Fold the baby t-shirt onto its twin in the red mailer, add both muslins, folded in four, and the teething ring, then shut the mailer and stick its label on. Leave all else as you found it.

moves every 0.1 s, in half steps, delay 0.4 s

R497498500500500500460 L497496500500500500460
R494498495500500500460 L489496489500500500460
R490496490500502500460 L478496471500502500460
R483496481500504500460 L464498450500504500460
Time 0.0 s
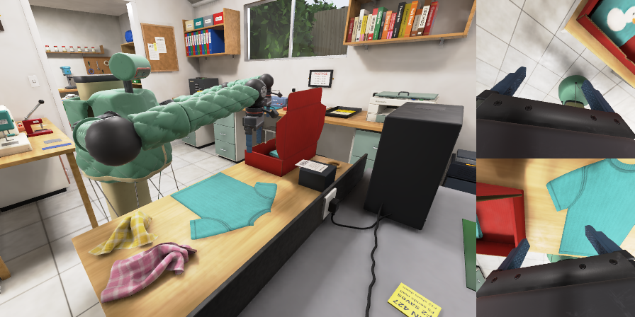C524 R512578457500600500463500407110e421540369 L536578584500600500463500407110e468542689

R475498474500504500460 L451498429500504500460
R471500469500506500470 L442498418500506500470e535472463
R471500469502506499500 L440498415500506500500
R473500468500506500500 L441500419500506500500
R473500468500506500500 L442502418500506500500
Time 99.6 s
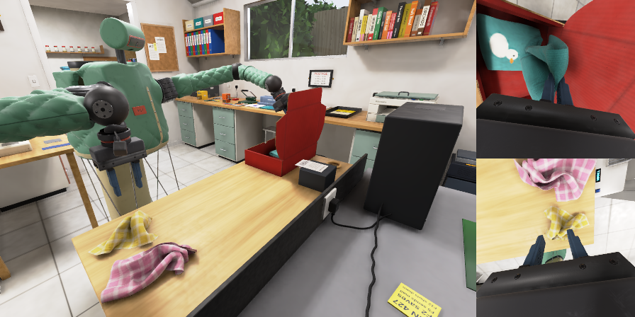C524 R424576371500600500432500427044e301531343 L566568525546578457556437446007e491510665

L502522499486500485500
L502514499489500489500
L500506500
hold
hold
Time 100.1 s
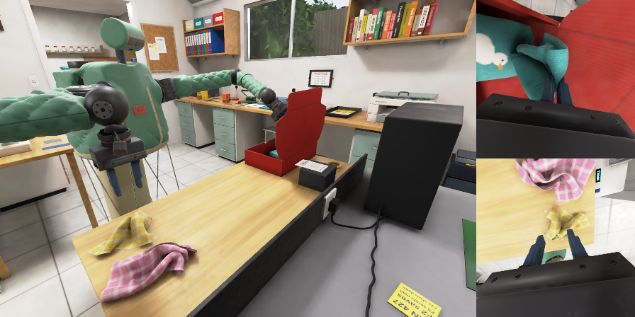C524 R424576371500600500432500427044e301531343 L567576525557562446545421458007e488519670

hold
hold
hold
hold
hold
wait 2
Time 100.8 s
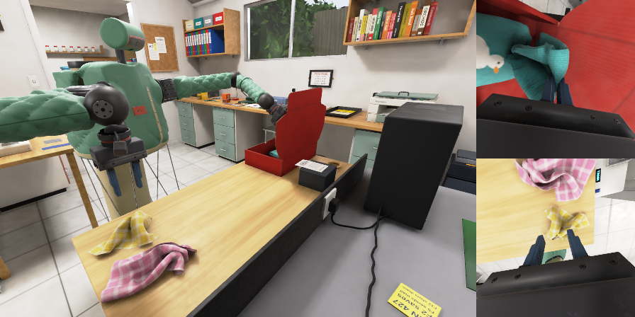C524 R424576371500600500432500427044e301531343 L567578524560556443541417461007e488523671

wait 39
L506496495
L516496485503500500500
L524496479505500504500
L526494475505500506500
L521494479505500506500e528478458
L516496485504500505500e523480465
L510496493505500504500
L503500498506500505500
L498508504505500506500
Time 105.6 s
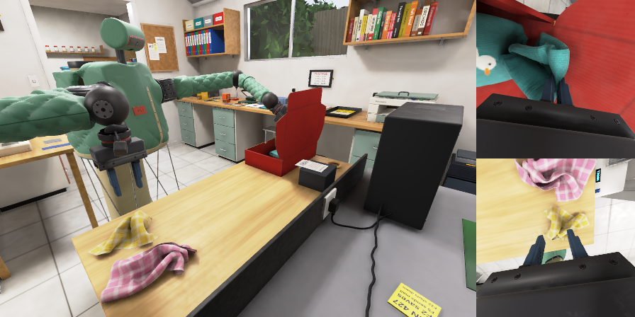C524 R424576371500600500432500427044e301531343 L572578520559559445543420459007e492521666

L493518510505500506500
L487518515
L481512517
L477508523
L475506524
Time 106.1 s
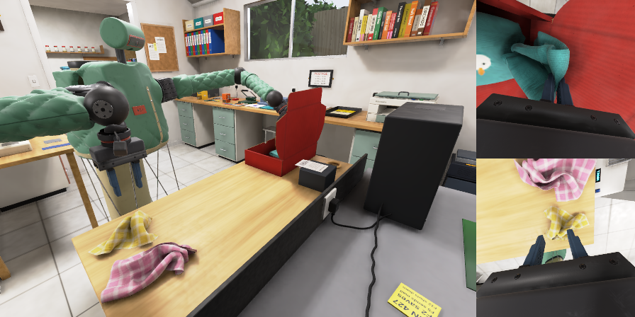C524 R424576371500600500432500427044e301531343 L574579517555565448547424455007e495517661

L475506524e491504512
L479508521e491500512
L480510520499500498500
L480512520498500497500
L480512520495500496500
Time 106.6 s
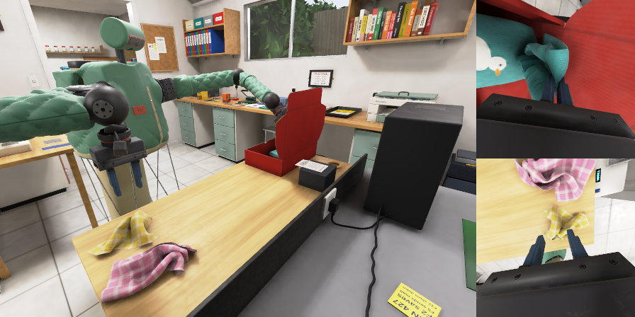C524 R424576371500600500432500427044e301531343 L570583522554567449548425454007e493519665

L479514519495500496500
L482516519495500496500
L485516517496500495500
L487514513
L490508510498500497500
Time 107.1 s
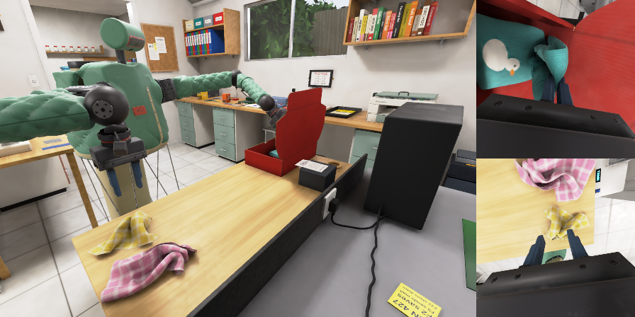C524 R424576371500600500432500427044e301532343 L564586527555565448547424455007e489521670

L494504505
hold
L498498501
hold
hold
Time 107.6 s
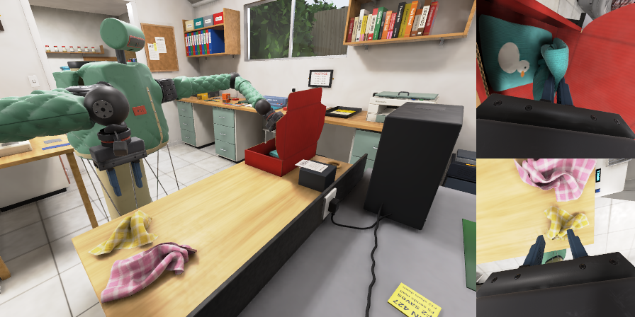C524 R424576371500600500432500427044e301532343 L561590530557562446545421457007e485526675

L496500505501500502500
L493504508
L490510510501500502500
L487516513502500503500
L488518514504500505500e504498495
L490516513504500505500e505494494
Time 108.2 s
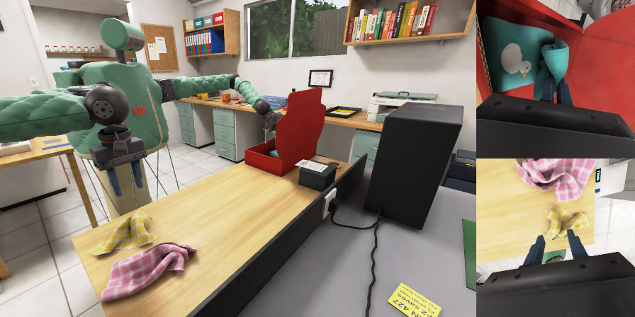C524 R424576371500600500432500427044e301532343 L560591531557562446545422457007e485526675

L489516511502500503500
L489518511505500504500
L490522513508500507500
L490518510511500511500
L489518509511498514500
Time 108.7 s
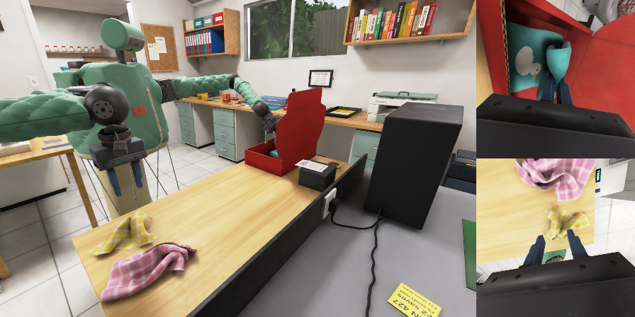C524 R424575371500600500432500427044e301532343 L558595533555565448547424455007e484526676

L489518509514498515500
L490520510514500515500
L492518509514500515500e521482474
L493516508511500511500e519484475
L494510505509500508500
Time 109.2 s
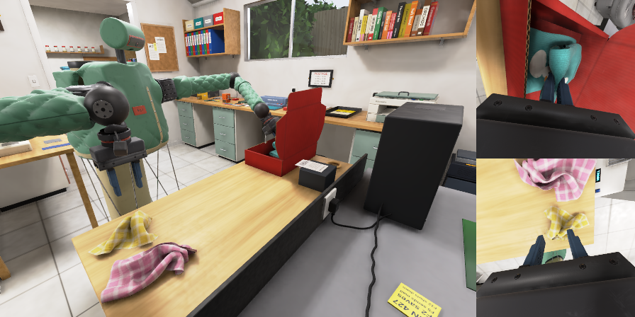C524 R424576371500600500432500427044e301531343 L555601536549574454554433449007e485525675

hold
L498500504
hold
hold
L498498501
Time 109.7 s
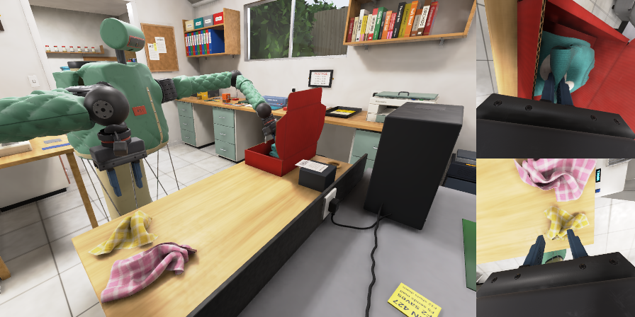C524 R424576371500600500432500427044e301532343 L554606537541583462560444443007e488522671

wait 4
L498498501501500502515
L500498503502500503500
L501498502504500505500
L501500502504500505500
L501500502505500506500
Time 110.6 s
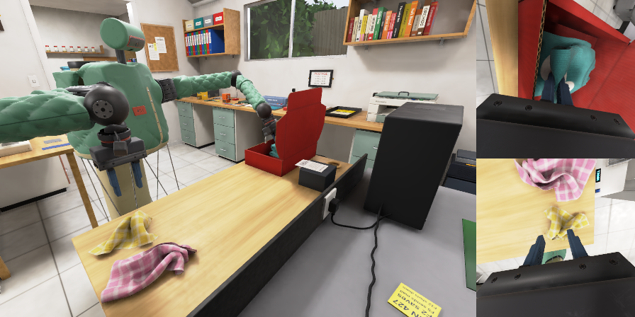C524 R424576371500600500432500427044e301532343 L554606537541583462560444443007e488521671

L501498502505500506500
L501498502504500505500
L501498502504500502500
hold
hold
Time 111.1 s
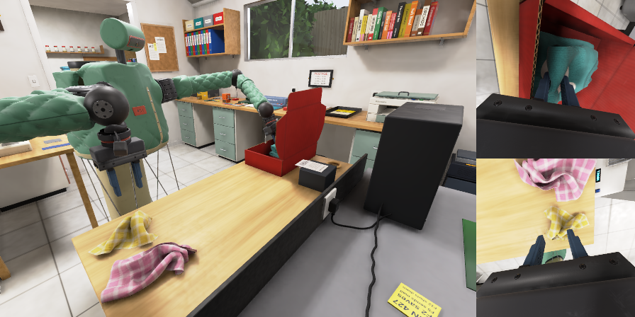C524 R424576371500600500432500427044e301532343 L554606537537586465563449441022e489520669

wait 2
L495494504
L492488506497500500500
L490480510496500498500
L487474513498500497500
L487472513
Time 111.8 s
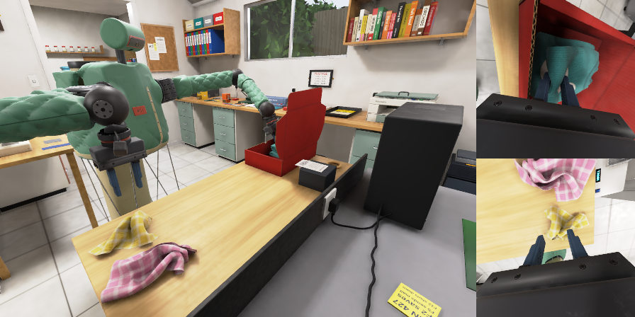C524 R424576371500600500432500427044e301532343 L555606537536587467563451440022e490519668

L489470511499500498500e493492508
L490470510500502500500e495488504
L492470509e497490502
L490470510504502502500e498492501
L490470510504502502500e500490497
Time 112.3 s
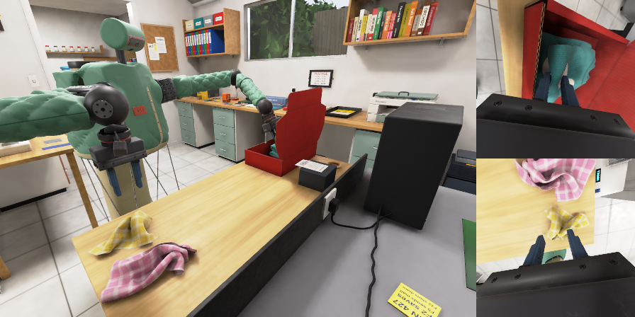C524 R424575371500600500432500427044e301532343 L552602539537586466563449441022e487519672

L492468509504502502500e500488497
L493470508502502503500e500490497
L494474505501502502500e502490496
L495480504503502500500
hold
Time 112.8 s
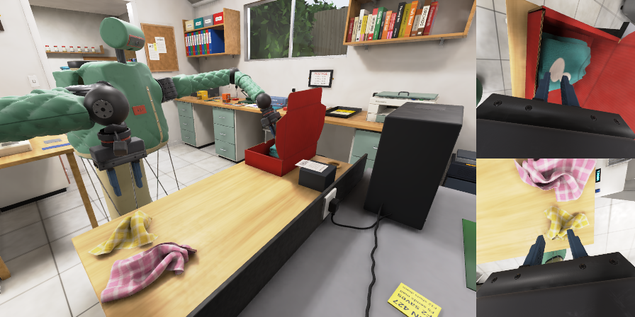C524 R424575371500600500432500427044e301531343 L550594541536587467562451439022e485517674

hold
hold
hold
L505498494502500503528
L513498485505500506500
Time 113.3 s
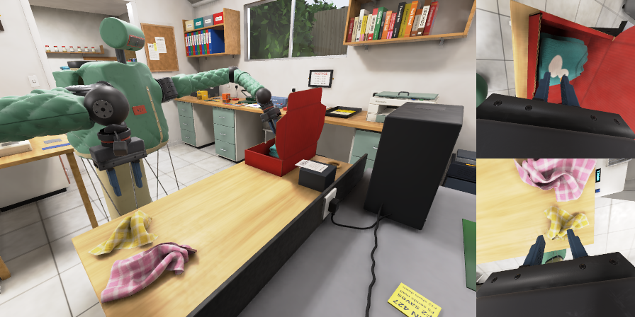C524 R424576371500600500432500427044e301531343 L549589542535588468561453436022e484514675

L523500475509500511500
L530504467514500515500
L530506464515500516500
L527506467514500515500
L526506468514500515500e546482422
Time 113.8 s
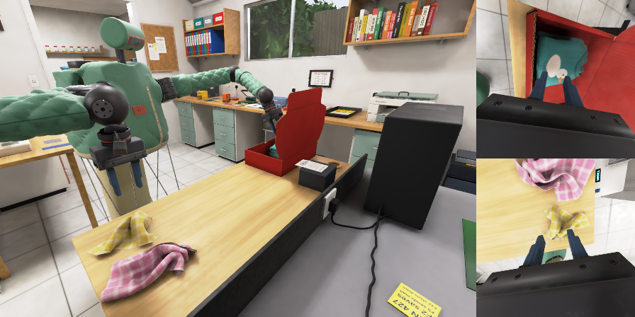C524 R424575371500600500432500427044e301531343 L551589540532590470563457435043e486513672

L525508471514500515500e545486420
L525514473513500513500e540494427
L525522473510500510500
L522528476510500510500
L519528478510500510500
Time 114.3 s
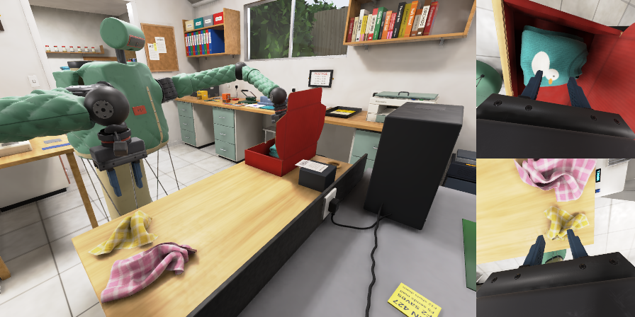C524 R424576371500600500432500427044e301531343 L559592531518597483568475431050e497509655

L513526485509500508500
L507526492508500507500
L503522500
L501520502
L500520503500498500500e508510484
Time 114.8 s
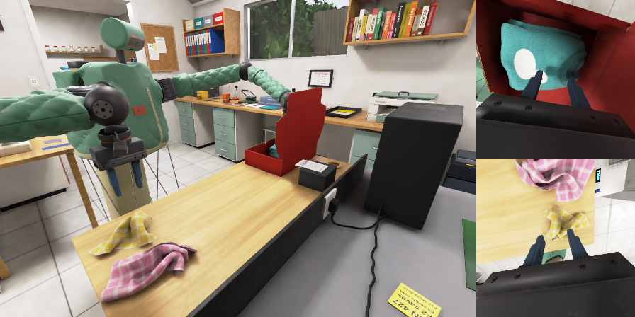C524 R424576371500600500432500427044e301531343 L565599523508599493570489429050e506508639

L501522502e510512480
L500518500500500500500e510512480
L498518501e508512484
L500512503
L500510503
